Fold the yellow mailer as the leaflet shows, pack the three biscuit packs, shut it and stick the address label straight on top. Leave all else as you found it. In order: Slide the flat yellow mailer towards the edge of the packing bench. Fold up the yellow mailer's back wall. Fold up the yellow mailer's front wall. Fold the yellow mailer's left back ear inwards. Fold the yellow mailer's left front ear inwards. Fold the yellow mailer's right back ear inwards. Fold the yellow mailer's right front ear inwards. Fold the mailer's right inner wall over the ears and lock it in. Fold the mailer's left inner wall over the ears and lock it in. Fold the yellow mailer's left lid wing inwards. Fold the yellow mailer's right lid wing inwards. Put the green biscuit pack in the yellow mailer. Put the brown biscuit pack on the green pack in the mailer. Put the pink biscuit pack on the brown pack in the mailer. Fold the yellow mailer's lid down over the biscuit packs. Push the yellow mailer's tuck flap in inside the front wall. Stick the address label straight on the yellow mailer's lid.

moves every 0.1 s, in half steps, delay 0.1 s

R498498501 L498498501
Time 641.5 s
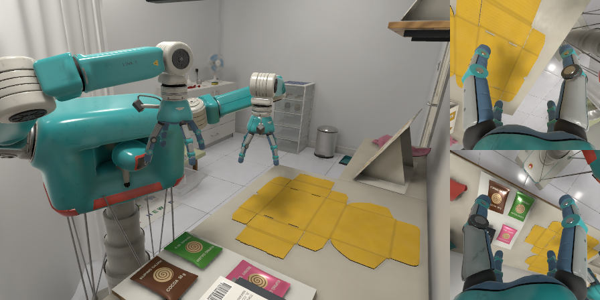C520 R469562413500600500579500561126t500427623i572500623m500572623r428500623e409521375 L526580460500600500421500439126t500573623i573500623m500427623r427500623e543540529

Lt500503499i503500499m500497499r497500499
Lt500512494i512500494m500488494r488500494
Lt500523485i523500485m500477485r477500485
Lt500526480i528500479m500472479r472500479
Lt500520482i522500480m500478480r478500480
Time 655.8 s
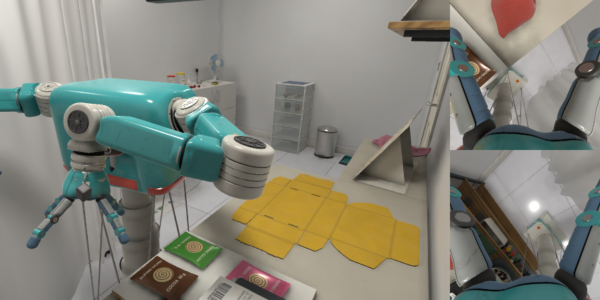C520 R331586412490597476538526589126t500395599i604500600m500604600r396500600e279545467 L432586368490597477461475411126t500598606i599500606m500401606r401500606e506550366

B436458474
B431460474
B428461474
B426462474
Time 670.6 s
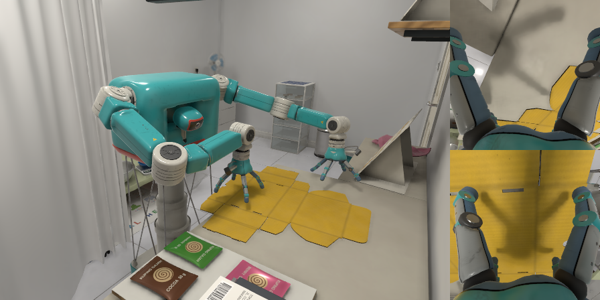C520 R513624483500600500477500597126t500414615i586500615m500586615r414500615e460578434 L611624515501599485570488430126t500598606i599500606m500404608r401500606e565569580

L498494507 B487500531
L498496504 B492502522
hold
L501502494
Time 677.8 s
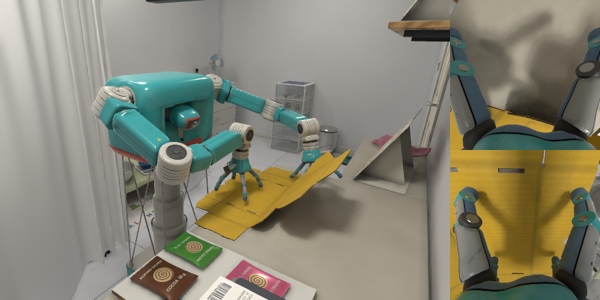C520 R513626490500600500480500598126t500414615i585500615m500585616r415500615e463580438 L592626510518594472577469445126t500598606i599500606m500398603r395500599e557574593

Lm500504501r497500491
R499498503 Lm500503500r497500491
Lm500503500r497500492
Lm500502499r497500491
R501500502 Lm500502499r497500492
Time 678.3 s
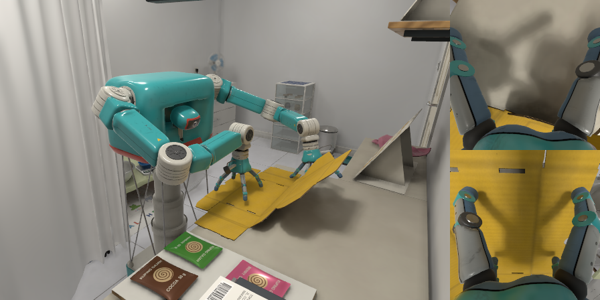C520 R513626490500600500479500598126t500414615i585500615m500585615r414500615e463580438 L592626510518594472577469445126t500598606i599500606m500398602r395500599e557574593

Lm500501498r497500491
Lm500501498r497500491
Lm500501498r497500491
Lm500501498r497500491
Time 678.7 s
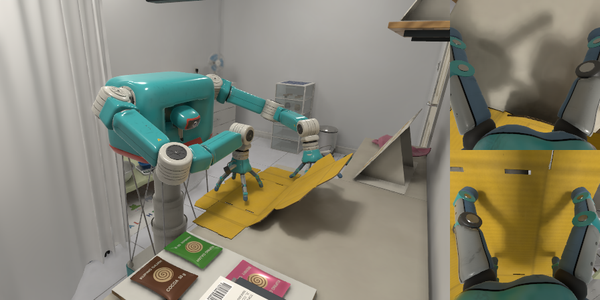C520 R513626490500600500479500598126t500414615i585500615m500585615r414500615e463580438 L592626510519594472577468445126t500598606i599500606m500396600r395500599e557574593

Lm500502499r497500492
Lm500502499r497500492
R491494487t500508506i493500505m500492505r507500505 Lm500502499r498500494
R475488454500502500500t500513508i489500507m500488507r511500507 Lm500502499r499500495
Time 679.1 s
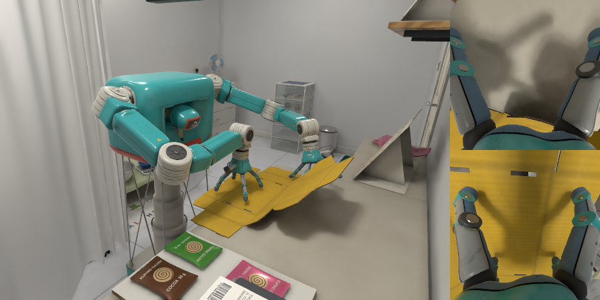C520 R513626490500600500479500598126t500414615i585500615m500585615r414500615e463580438 L592626510519594472577468445126t500598606i599500606m500395599r395500599e557574593

R463482429500506500500t500513507i489500507m500488507r512500507 Lm500502499r499500494
R459480419500506500500t500512504i488500505m500489505r512500505 Lm500502499r498500494
R460480421500504500500t500508501i488500502m500489502r511500502 Lm500502499r497500493
R458480422501504502500i489500501m500488501r511500501 Lm500502499r497500492
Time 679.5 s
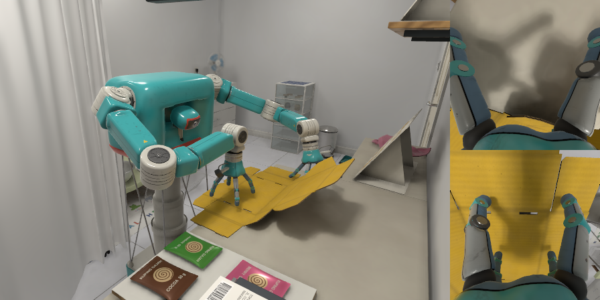C520 R506623474501600500482500598126t500430623i572500623m500572623r428500622e454578427 L592626510519594472577468445126t500598606i599500606m500395599r396500601e557575593

R463484426499504503500i488500500m500488500r513500501 Lm500502499r497500492
R473494437493502504500t500502500i488500500m500489500r513500500 Lm500502499r497500492
R479500447490500507500t500509500i488500500m500489500r512500500 Lm500502499r497500492
R483500449490500507500t500510500i488500500m500489500r512500500 Lm500502499r496500491
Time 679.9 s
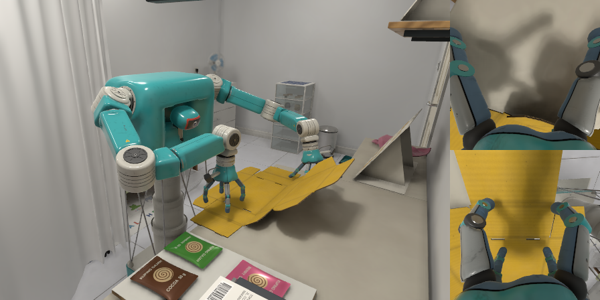C520 R499621459498600498484502599109t500434623i557500623m500557623r443500623e443575418 L592626510519594472577468445126t500598606i599500606m500395599r396500601e557575593

R483500449490500507500t500510500i489500500m500489500r511500500 Lm500502499r496500491
R483502449490500507500t500508500i495500500m500496500r505500500e482480483 Lm500502499r496500491
R483502449490500507500t500508500i495500500m500496500r505500500e482468480 Lm500502499r496500491
R482502447490500507500t500509500m500497500e483466482 Lm500502499r496500491
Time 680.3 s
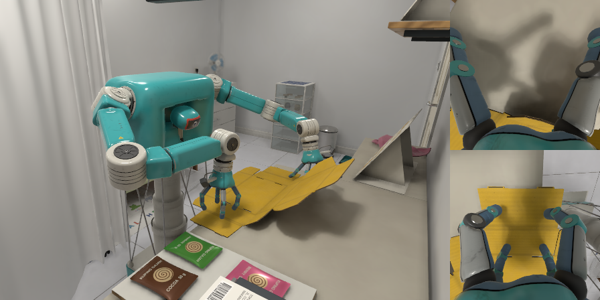C520 R495622448494599490484508598087t500447623i547500623m500547623r453500623e438572414 L592626510519594472577468445126t500598606i599500606m500395599r396500600e557575593

R481500450493500507500t500501500i495500500m500495500r505500500e481476486 Lm500502499r496500490
R481500450493500507500t500510499i480500496m500479496r520500496 Lm500502499r496500491
R485510459492500505500t500503500i501500500m500499500r499500500 Lm500502499r496500491
R493524478t500505500i497500500m500497500r503500500 Lm500502499r496500491
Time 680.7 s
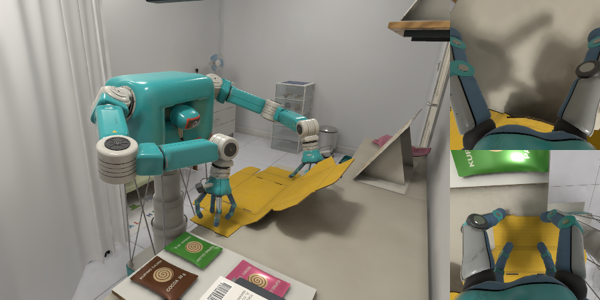C520 R492623437489598484483514598068t500455623i536500622m500536622r464500622e434566411 L592626510519594472577468445126t500598606i599500606m500395599r395500600e557574593

R497532495t500499500i510500501m500510501r490500501 Lm500502499r496500491
R498530501 Lm500502499r497500491
R499520503 Lm500502499r497500491
R499520503m500507501r494500501 Lm500502499r497500491
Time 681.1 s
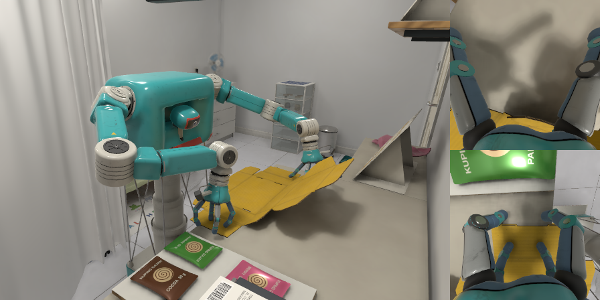C520 R491627435488598483483515597070t500456623i543500623m500539622r461500622e433568411 L592626510519594472577468445126t500598606i599500606m500395599r395500599e557574593

Rm500508502r493500502 Lm500502499r497500491
Rm500509502r492500502 Lm500502499r497500491
Rr491500502 Lm500502499r497500491
Rm500511503r489500502 L497510502495506496500m500502499r497500491
Rm500512503 L490510499493512497500m500502499r497500491
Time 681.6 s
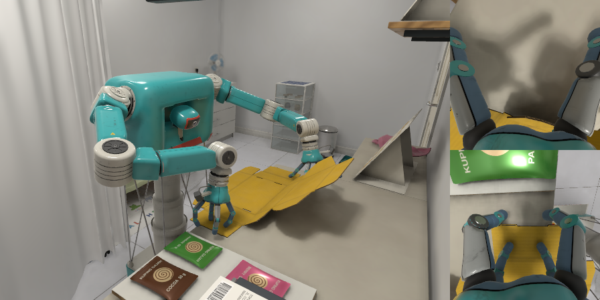C520 R491627435489598484483514598070t500456623i544500623m500539621r461500621e432568411 L592626510519594472577468445126t500598606i599500606m500395599r395500599e557574593

Rm500513503r487500503 L483508499492518498500m500502499r497500491
Rm500514503r486500503 L482506498489522498500m500502499r496500491
Rm500516503r485500503 L481506496489524498500m500502499r496500491e494520523
Rm500517502r484500502 L480508494490524499500m500502499r496500491
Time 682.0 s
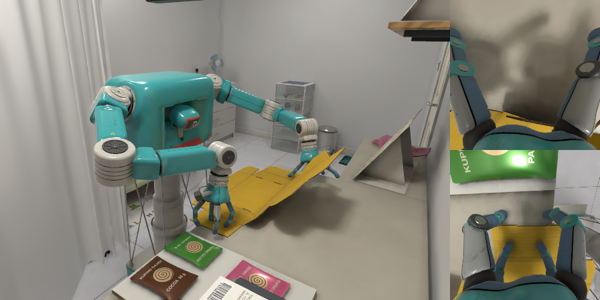C520 R491627435489598484483514598070t500456623i544500623m500539622r461500622e432568411 L589625510515593466572466439126t500598606i599500606m500395599r396500600e557575595

Rm500518502r483500501 L480508494490524499500m500502499r496500490
Rm500520501r482500501 L481506493491524497500m500502499r496500490
Rm500521501r481500501 L483508492492524496500m500502499r496500490
Rm500522501r480500501 L484508494493524497500m500502499r496500490
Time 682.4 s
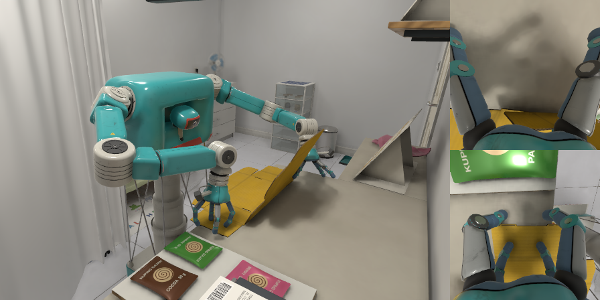C520 R491627435490598484483514598070t500456623i544500623m500539623r460500623e432568411 L586625508507591459562464431126t500598606i599500606m500395599r396500600e556577597

Rm500523501r479500501 L484510494493524497500m500502499r496500490
Rm500524500r479500500 L484510494495524496500m500502499r496500490
Rm500525500r478500500 L484512494498526497500m500502499r496500490
Rm500526499r478500499 L484514494499526496500m500502499r496500490
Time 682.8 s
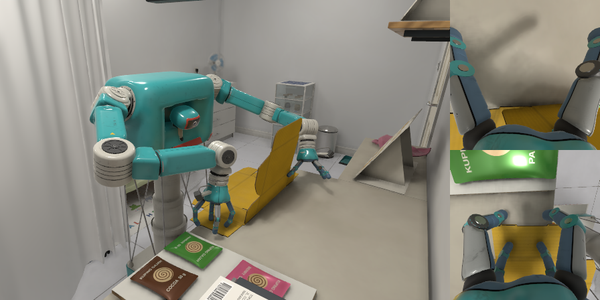C520 R491627435490598484483514598070t500456623i544500623m500539623r459500623e432568411 L583624506501590456551462423126t500598606i599500606m500395599r396500600e556577596

Rm500526499r478500499 L482514495501524494500m500502499r496500490
Rm500527499 L482514495501524494500m500502499r496500491
Rm500527499 L482514495501524494500m500502499r496500491
L483514497503524493500m500502499r497500491
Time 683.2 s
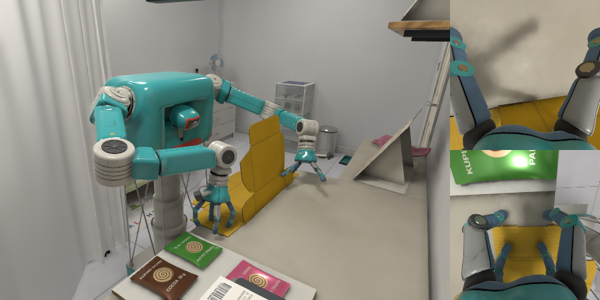C520 R491627435490598484483514598072t500456623i544500623m500541623r454500623e432568411 L579625504495591459538464415126t500598606i599500606m500395599r395500599e556576593

Rm500527498 L483516497504524492500m500502499r497500491
Rm500528498 L485516495504524492500m500502499r497500491
Rm500528498r485500500 L484516498504522492500m500502499r497500492
Rm500527498r486500500 L484518498505522489500m500502499r497500492
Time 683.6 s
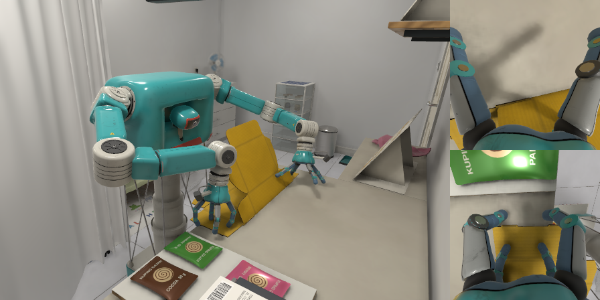C520 R491627434490598484484514598074t500456623i544500623m500543623r452500623e432568411 L575626503491593465523468408126t500598606i599500606m500395599r395500599e556575589

Rr487500500 L486518497507520488500m500502499r497500492
Rr488500500 L487518499508518487500m500502499r497500492
Rr489500500 L487520499508518487500m500502499r497500492
Rr490500500 L484522501510518486500m500502498r497500492
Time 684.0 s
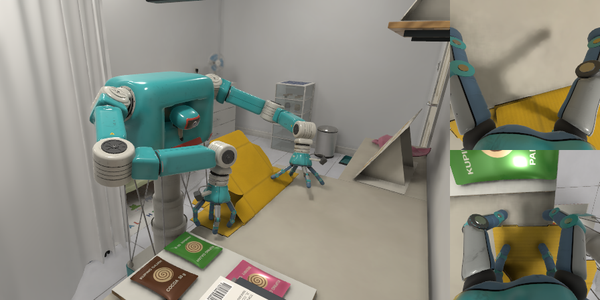C520 R491627434490598484484514598076t500456623i544500623m500545623r452500623e432568411 L572627502493596472510473404126t500598606i599500606m500395599r395500599e556574586

L487524502510514486500m500501497r497500492
Rr492500500 L491524501m500500496r498500493
Rm500524498 Lm500502501r498500493
Rr494500501 Lm500503503r498500493
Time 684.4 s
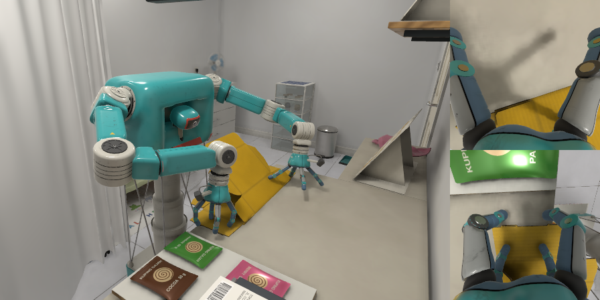C520 R492627435490598484483514598077t500456623i544500623m500546623r451500623e432568411 L571627501493597478501478403126t500598606i599500606m500398602r394500598e556573583

Rm500523498r495500501 Lm500504504r498500493
Rr496500501 Lm500504503r498500493
Rr497500501 Lm500504503r498500493
Rm500522499 Lm500505503r498500493
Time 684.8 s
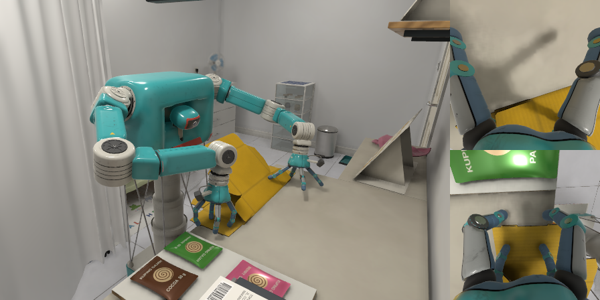C520 R492627435490598484483514598078t500456623i544500623m500547623r451500623e432568411 L570628501493597478501478402126t500598606i599500606m500399604r394500598e556573583

Rm500521499r498500501 L497520502500502488500m500505503r498500493
Rr499500501 Lm500506503r498500493
Rm500520499r500500501 Lm500505501r498500493
Rr501500501 Lm500503500r498500493
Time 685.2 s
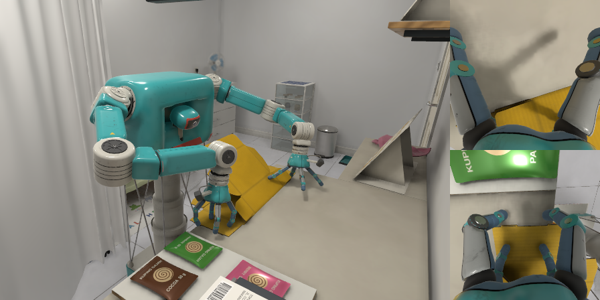C520 R492627435490598484483514598078t500456623i544500623m500547623r451500623e432568411 L570628501494598479501479402126t500598606i599500606m500400605r395500598e556573582

Rm500519499r502500501 Lm500502499r498500493
Lm500501498r498500493
Rm500518500r503500501 Lm500500496r498500493
Rr504500501 Lm500499495r498500493
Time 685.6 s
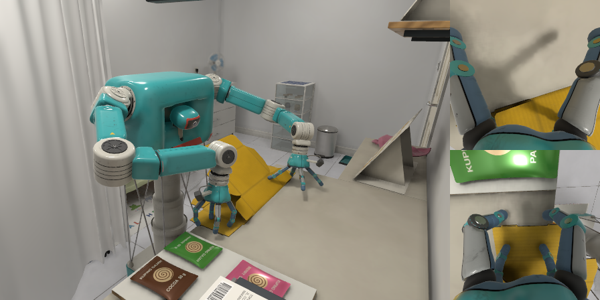C520 R492627435490598484483514598078t500456623i544500623m500547623r451500623e432568411 L570628501494598479501479402126t500598606i599500606m500400605r395500598e556573582

Rr505500501 Lm500498495r498500494
Rm500517500r506500501 Lm500498494r498500494
Rr507500501 Lm500497494r498500494
Rm500516500 Lm500497493r498500494
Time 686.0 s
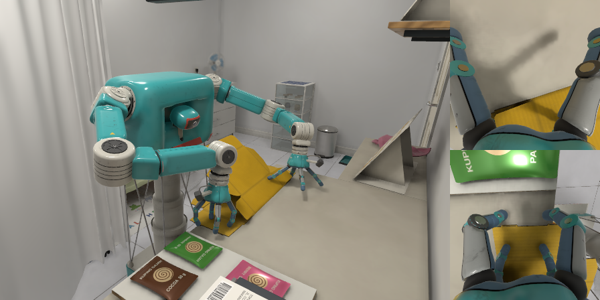C520 R492627435490598485483514598078t500456623i544500623m500547623r452500623e432568411 L570628501494597478500478402126t500598606i599500606m500399603r395500598e556573583

Rr508500500 Lm500497493r498500494
Rm500515500r509500500 Lm500497492r498500494
Lm500496492r498500494
Rm500514501r508500500 Lm500497492r498500494
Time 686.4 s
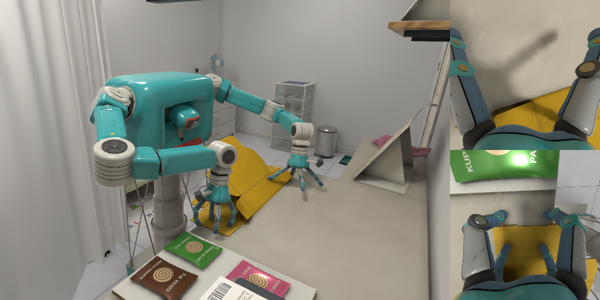C520 R492627435490598485483514598077t500456623i544500623m500547623r454500623e432568411 L570628501494597478500478402126t500598606i599500606m500397601r395500598e556573583

Lm500497492r498500494
Rm500514501 Lm500497493r498500494
Rm500514501r502500500 Lm500498493r498500494
Rr500500501 Lm500503503r499500494
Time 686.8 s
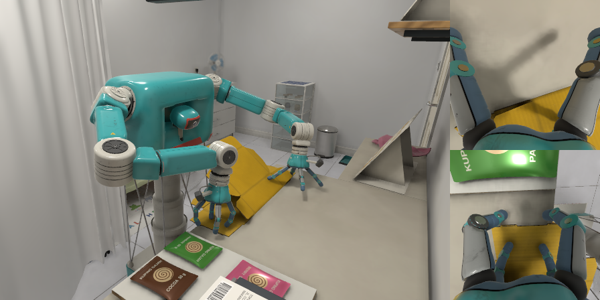C520 R492627435489598485483513598077t500456623i544500623m500546623r460500623e432568411 L570628501494597478500478403126t500598606i599500606m500395599r394500598e556573583

Rm500513501r499500500 Lm500505504r499500494
Rr498500500 Lm500506505r499500494
Rr497500500 L499518503m500506504r499500494
Rr496500500 Lm500506504r499500494
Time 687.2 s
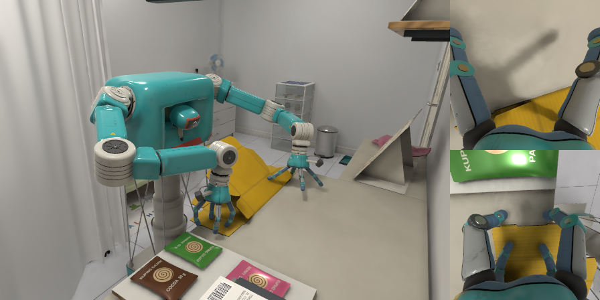C520 R492627435489598485483513598077t500456623i544500623m500546623r460500623e432568411 L570628501494597478500478402126t500598606i599500606m500397602r395500598e556573583

Rm500512501 Lm500506503r499500494
Rm500512502r495500500 Lm500505502r499500494
Rr494500500 Lm500504501r499500494
Lm500503500r499500495
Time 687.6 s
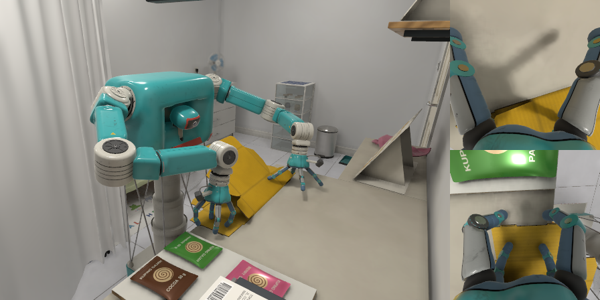C520 R492627435489598485483513598077t500456623i544500623m500546623r459500623e433568411 L570628502494598479501479402126t500598606i599500606m500399603r395500598e556573583

Rm500512502r494500500 Lm500502499r499500495
Rr495500501 Lm500501498r499500495
Rm500512502 Lm500501497r499500495
Lm500500497r499500495
Lm500500496r499500495
Rm500512501 Lm500499496r499500495
Lm500499495r499500495
Rm500511501 Lm500499495r499500495
Lm500498494r499500495
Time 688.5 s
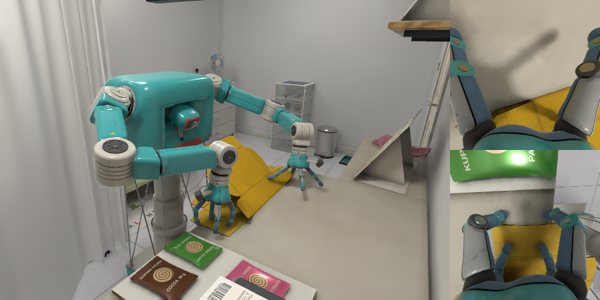C520 R492627435489598485483513598076t500456623i544500623m500545623r456500623e433568411 L570628501494597478500478402126t500598606i599500606m500397602r395500598e556573583

Lm500498494r499500495
Rr495500500 Lm500498494r499500495
Lm500498494r499500495
Lm500498494r499500495
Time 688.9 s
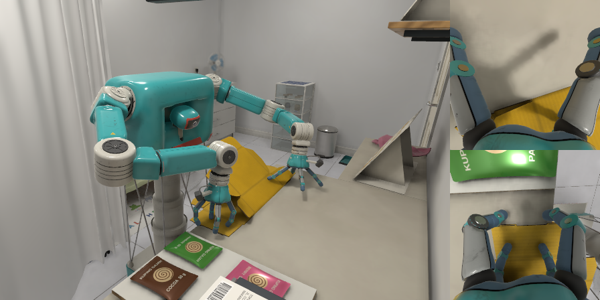C520 R492627435489598485483513598076t500456623i544500623m500545623r456500623e432568411 L570628501494597478500478402126t500598606i599500606m500396600r395500598e556573583

Lm500498494r499500495
Lm500498494r499500495
Rm500510501 Lm500498494r499500495
Lm500498494r499500495
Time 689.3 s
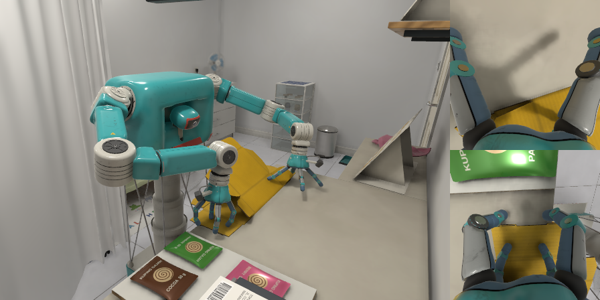C520 R492627435489598485483513598076t500456623i544500623m500545623r456500623e432568411 L570628501494597478500478402126t500598606i599500606m500396600r395500598e556573583

Rr495500501 Lm500498494r499500495
Lm500498494r499500495
Lm500498494r499500495
Lm500499494r499500495
Lm500499494r499500495
Lm500499494r499500496
Lm500499494r500500496
Rm500509501 Lm500499494r500500496
Lm500499494r500500496
Lm500499494r500500496
Rm500509502 Lm500499494r500500496
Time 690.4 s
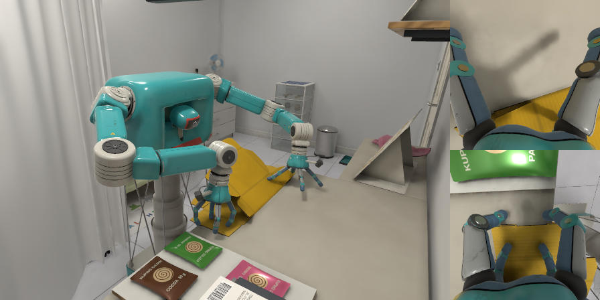C520 R492627435490598485483513598076t500456623i544500623m500545623r456500623e432568411 L570628501495597478500478402126t500598606i599500606m500395599r395500598e556573583

Lm500499494r500500496
Lm500499494r500500496
Rm500508502r495500501 Lm500499494r500500496
Lm500499494r500500496
Lm500499494r500500496
Lm500499494r500500496
Lm500499494r500500496
Lm500499494r500500496
Lm500499494r500500496
Lm500499494r500500496
Lm500499494r500500496
Lm500499494r500500496
Rm500507502 L502514503498496494500m500499494r500500496
L513508506491486501500m500499494r500500496
L523502509484476508500m500499494r500500496
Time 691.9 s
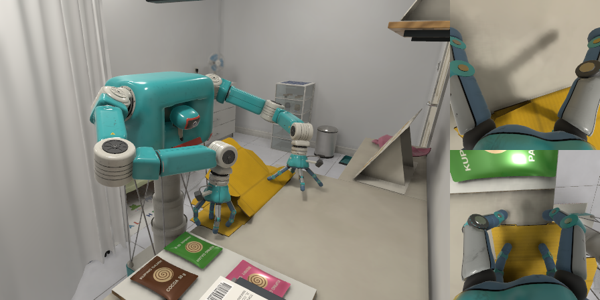C520 R492627435490598485483513598076t500456623i544500623m500545623r456500623e432568411 L570628501494597477501477403126t500598606i599500606m500395599r395500598e556573583

L528498510482472512500m500499494r500500496
L528498513482468512500m500499495r500500496
L529502515482466509500m500499495r500500496
L530504516483464507500m500499495r500500497
